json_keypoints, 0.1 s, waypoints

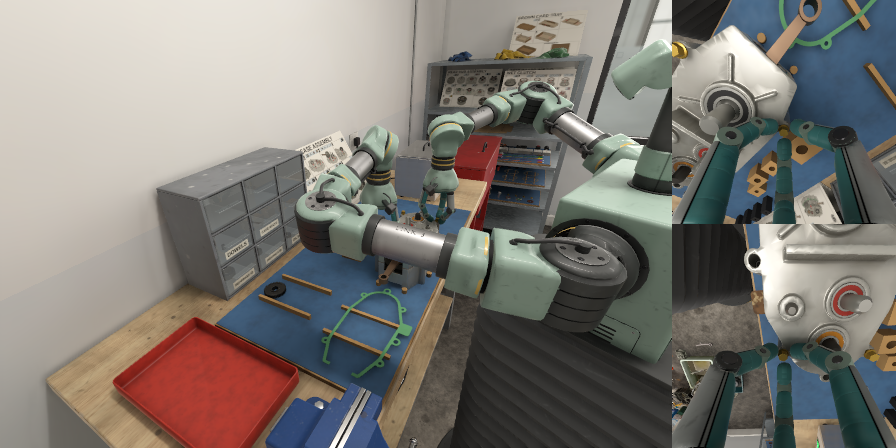R 445 -56 133, -1 0 -100, 98 -19 -1, 17, tips 0 -16 147, 14 9 147, -14 9 146. L 490 138 134, 0 0 -100, -8 100 0, 17, tips 0 17 146, 15 -8 147, -14 -8 146. Base. Camera -47 655 567, 72 -51 -47, -60 -80 -6
{"right": {"points": [446.1, -56.7, 252.6, 427.1, -52.7, 132.7, 463.5, -59.7, 132.4], "thumb": [0.0, -16.4, 147.2], "index": [14.2, 8.6, 146.7], "middle": [-14.0, 8.5, 145.9]}, "left": {"points": [489.5, 137.3, 254.0, 488.2, 156.1, 134.0, 491.1, 119.0, 133.9], "thumb": [0.0, 16.9, 146.2], "index": [14.6, -7.9, 146.8], "middle": [-14.3, -7.7, 146.4]}, "base": [0.0, 0.0, 0.000]}

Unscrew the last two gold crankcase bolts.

{"right": {"points": [445.6, -56.4, 252.7, 434.4, -37.5, 132.9, 456.1, -73.5, 132.5], "thumb": [0.0, -17.7, 146.7], "index": [15.9, 9.7, 146.0], "middle": [-16.2, 9.1, 146.9]}, "left": {"points": [489.8, 137.8, 253.4, 504.0, 152.3, 133.4, 475.3, 123.1, 133.4], "thumb": [0.0, 18.6, 146.2], "index": [16.2, -9.5, 146.8], "middle": [-15.2, -8.4, 146.5]}, "base": [0.4, -0.3, 0.000]}
